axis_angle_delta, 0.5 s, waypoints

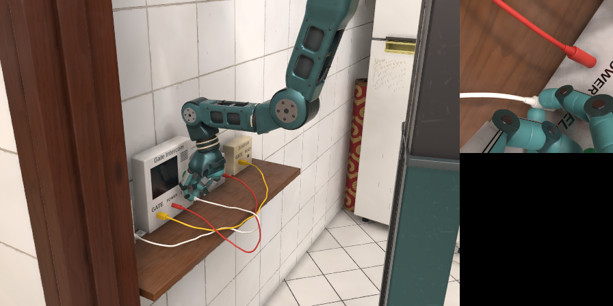R 435 -86 47, 35 -9 -93, 90 -23 36, 20, tips 0 30 107, 10 6 149, -11 6 149. Base. Camera 11 959 611, 28 -89 -36, -96 -29 -1

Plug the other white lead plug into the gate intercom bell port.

position: -0.2 0.1 0.0; rotation: 0.31 0.94 0.17 0.1; gripper: 3.6; thumb: 0.0 0.0 -0.1; index: 1.2 0.7 -0.1; middle: -1.3 0.7 -0.1
base: 0.0 0.0 0.0
